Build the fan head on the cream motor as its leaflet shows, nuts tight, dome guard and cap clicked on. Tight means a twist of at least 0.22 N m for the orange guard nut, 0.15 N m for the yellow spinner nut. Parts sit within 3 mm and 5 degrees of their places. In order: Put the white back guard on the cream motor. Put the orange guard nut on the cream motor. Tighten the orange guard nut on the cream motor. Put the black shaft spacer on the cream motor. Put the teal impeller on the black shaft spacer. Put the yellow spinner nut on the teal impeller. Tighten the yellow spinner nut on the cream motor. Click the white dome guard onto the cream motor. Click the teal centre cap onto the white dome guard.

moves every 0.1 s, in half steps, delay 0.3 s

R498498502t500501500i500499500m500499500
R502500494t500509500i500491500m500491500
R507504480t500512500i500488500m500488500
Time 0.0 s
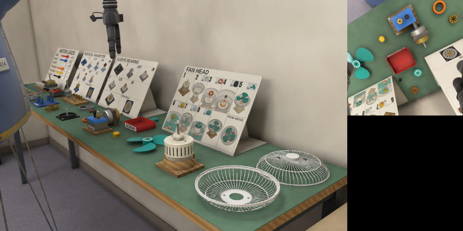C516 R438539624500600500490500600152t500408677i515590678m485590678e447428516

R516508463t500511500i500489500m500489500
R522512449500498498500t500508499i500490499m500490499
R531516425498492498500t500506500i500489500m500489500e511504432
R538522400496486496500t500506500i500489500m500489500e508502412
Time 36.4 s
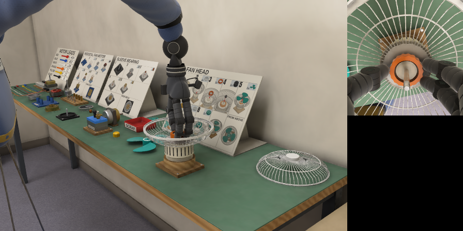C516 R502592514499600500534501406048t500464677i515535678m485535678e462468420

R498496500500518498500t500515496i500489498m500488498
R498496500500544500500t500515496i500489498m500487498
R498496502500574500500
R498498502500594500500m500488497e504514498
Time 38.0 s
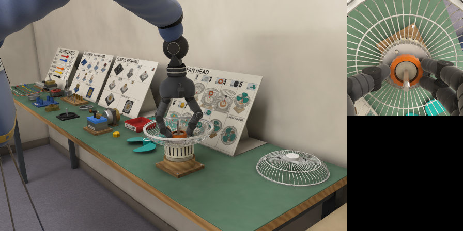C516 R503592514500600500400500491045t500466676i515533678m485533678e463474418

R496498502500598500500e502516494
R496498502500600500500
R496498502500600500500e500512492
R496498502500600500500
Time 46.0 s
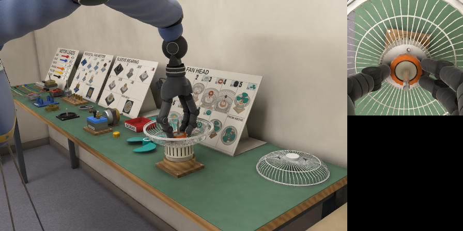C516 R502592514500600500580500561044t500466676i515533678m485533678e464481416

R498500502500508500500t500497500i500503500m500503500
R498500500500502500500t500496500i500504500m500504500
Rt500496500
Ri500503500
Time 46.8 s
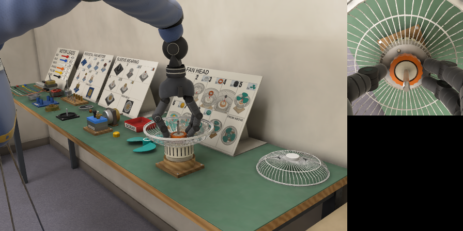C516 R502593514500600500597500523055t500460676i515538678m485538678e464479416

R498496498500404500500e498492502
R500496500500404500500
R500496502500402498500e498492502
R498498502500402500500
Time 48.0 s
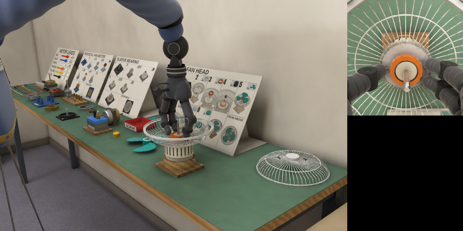C516 R503592513500600500445500583056t500460676i515539678m485539678e462471419

R498496502500402498500e498488506
R498498502500404498500
R498496504500402498500
R498496502500402500500e500488508
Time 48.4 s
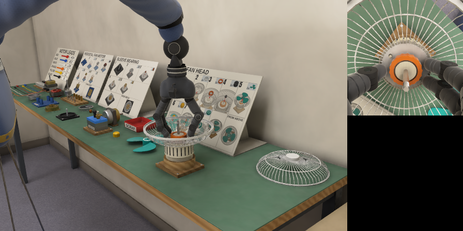C516 R503592514500600500402499519056t500460676i515539678m485539678e462469420

R498496502500404500500
R496496504500402500500
R494498502500404500500e498490506
R496496502500404498500
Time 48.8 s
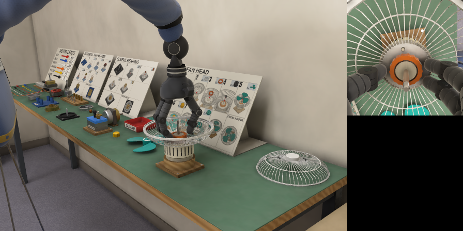C516 R503592514500600500413500450056t500460676i515539678m485539678e462466421

R498494502500402498500e498486508
R496496500500402500500
R496498502500404500500e498488506
R496498502500402500500
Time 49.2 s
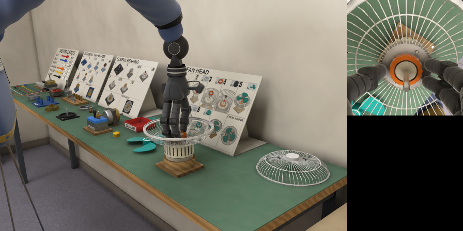C516 R503592514500600500467500406056t500460676i515539678m485539678e461462423

R498496500500406498500t500503500i500497500m500497500
R498496500500430500500t500505500i500495500m500495500
R496498500500458500500e505522488
R498496502500480500500t500505500i500496500m500496500
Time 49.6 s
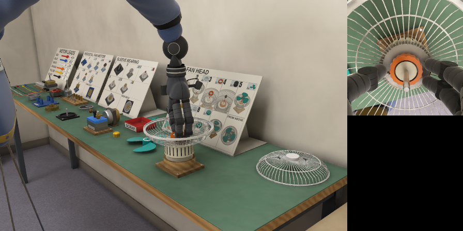C516 R502592514500600500538500407056t500460676i515539678m485539678e460459425

R498498500t500505500i500496500m500496500
Rt500499500i500501500m500496500
Rt500502500i500499500m500499500e502512494
R496498502500510500500t500509498i500494499m500494499e507530486
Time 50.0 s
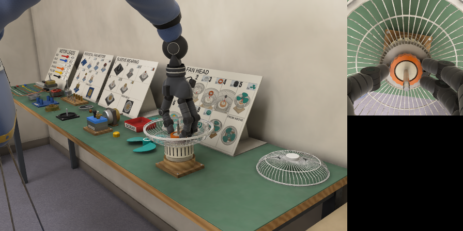C516 R502592514500600500568500427047t500464676i515534678m485535678e460461424

R496498502500524500500t500516495i500488497m500489497e509542480
R498498500500554500500t500518494i500486496m500486496
R498498500500582500500i500487497
R498500502500598500500t500512497i500490498m500489498e504520494
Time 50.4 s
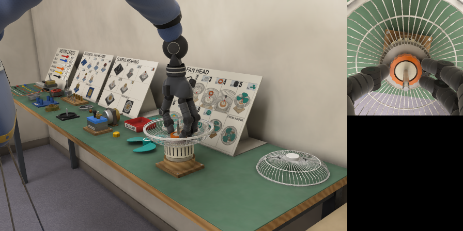C516 R502592514500600500567500426045t500465677i515533678m485534678e461463423

R498504502500602500500t500502501i500497500m500496500
R498504504500602500500t500502500i500496499m500496500
R498506502500600500500e504518494
R498506502500600500500t500503499i500495499m500495499
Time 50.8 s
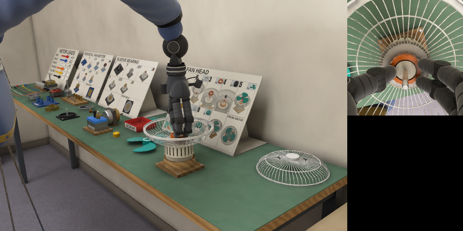C516 R503591514500600501530501405030t500476673i515528676m485528676e462468420

R498506502500602500500
R498506502500602502500t500505499i500493499m500494499e506520498
R498506502500602502500
R498506502500602500500t500506498i500492498m500493498e502516494
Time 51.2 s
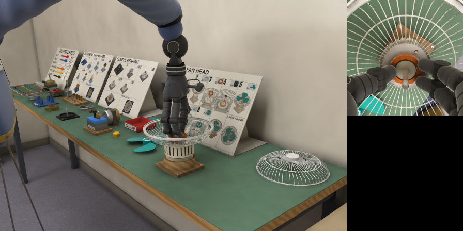C516 R503591514500600500451500413030t500476674i515528677m485528677e462471419

R498506500500598500500
R498506500500596500500t500508498i500491498m500491498e500506496
R498506500500594500500e500500500
R498506502500596500500
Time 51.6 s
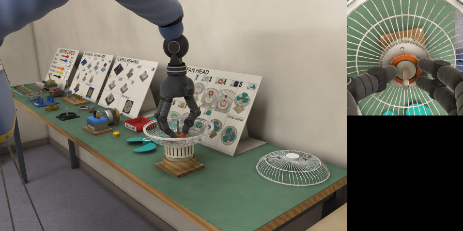C516 R503591514500600500405500469029t500476674i515528677m485528677e463473418

R498506500500598500500e504518498
R498506500500602500500
R498506500500602502500e504516498
R498508500500600502500
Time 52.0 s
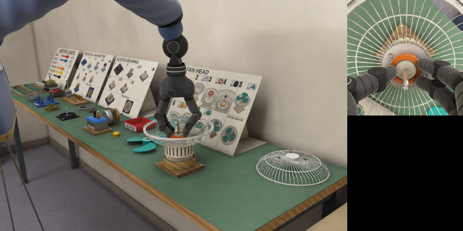C516 R503591514500600500407500536029t500476674i515528677m485528677e463474418

R498508500500600500500e502518494
R498510500500600500500e502520492
R498512500500594500500e502518494
R498514500500586500500e502518494
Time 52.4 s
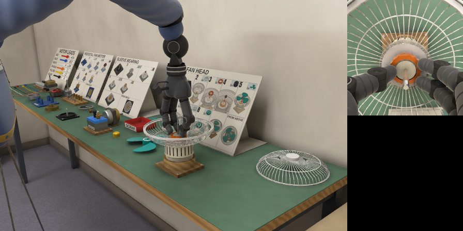C516 R503591514500600500455500589029t500476674i515528677m485528677e463476417

R498514500500574500500e502518494
R498514500500562500500e502518492
R496514500500552500500e500516490
R496514498502542500500e498514492
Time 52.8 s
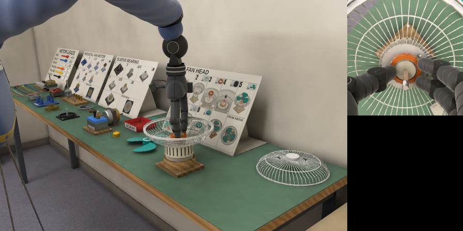C516 R502591514500600500520500598029t500476674i515528677m485528677e464478417

R496514498502526500500e498514492
hold
R496514500500504500500
hold
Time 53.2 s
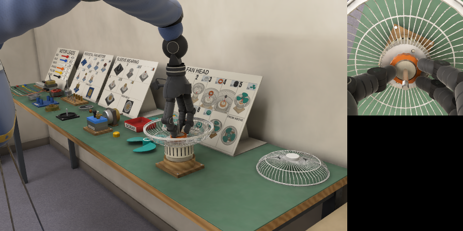C516 R502591514500600500553500585029t500476674i515528677m485528677e464479417

R496512500m500492498
R496508500500502500500t500502499i500496499m500497499
R496504500500500500500t500491502i500505501m500506501
R496502500t500484502i500512501m500512501
Rt500482503i500513501m500513502
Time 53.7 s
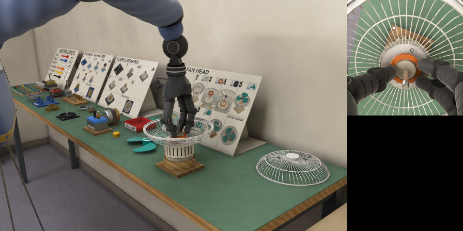C516 R503591514500600500558500581029t500476674i515528677m485528677e464479416

Rt500481503i500510501m500509501
Rt500492501i500504500
R496494502t500499500m500501500
R496482502t500502500
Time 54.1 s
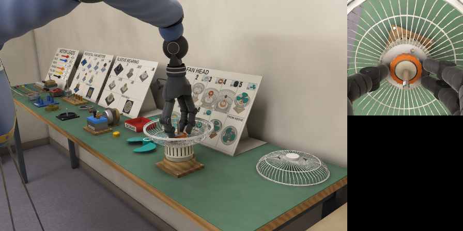C516 R502592513500600500558500581055t500461676i515538678m485538678e464479416

R498468502
R498444502e486458501
R498428502t500501500e480442503
R496432502e482456499
